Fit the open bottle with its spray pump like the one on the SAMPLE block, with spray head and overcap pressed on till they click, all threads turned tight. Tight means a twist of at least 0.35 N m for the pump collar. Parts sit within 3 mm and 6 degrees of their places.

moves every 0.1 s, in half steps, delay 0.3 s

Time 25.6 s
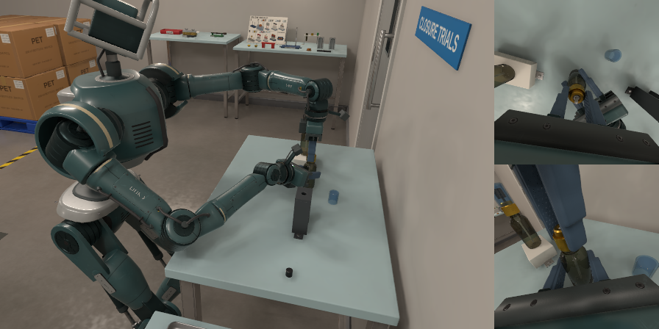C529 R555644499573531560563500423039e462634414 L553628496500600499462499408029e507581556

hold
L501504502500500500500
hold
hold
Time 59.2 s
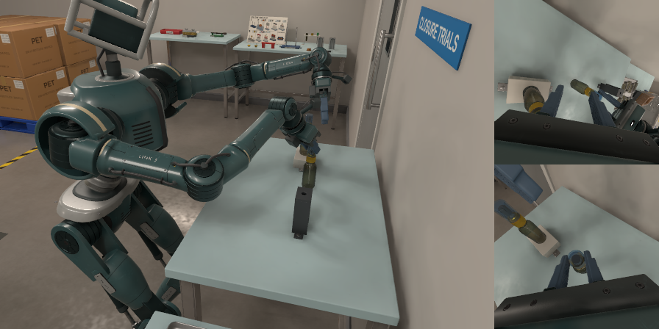C529 R553622496552575541564499423028e477602420 L567608524506582444481446418049e498586583

hold
hold
R494486495
R482464486
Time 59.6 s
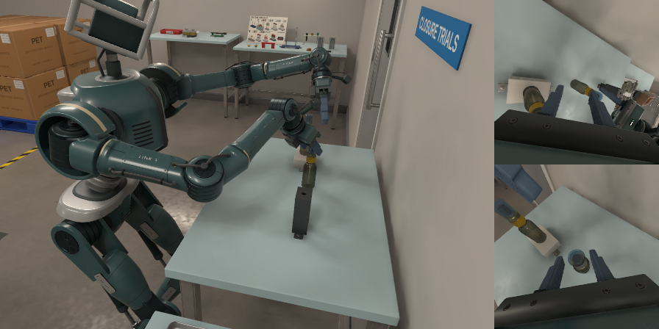C529 R553623496551575542564500423048e477603420 L567609524506582444481446418049e498586583

R470440475
R458422466
R453414463
R452414461
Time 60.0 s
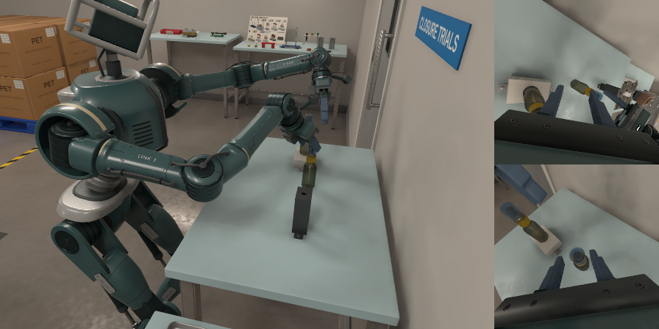C529 R549615494551575542564500423048e477600416 L567609524506582444481446418049e498586583

R457426465501502502500
R467446475
R481470484
R494488495
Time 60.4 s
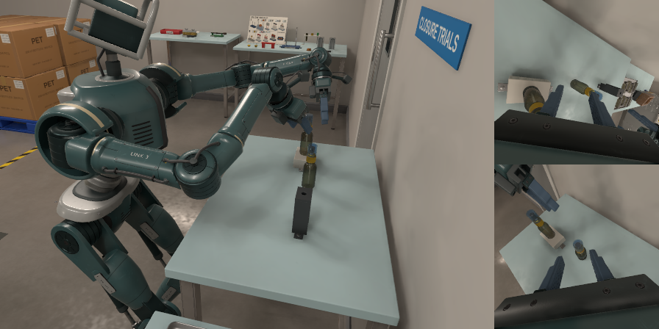C529 R539597485552575542563500422048e475592408 L567609524506582444481446418049e498586583

hold
hold
R500500500
hold
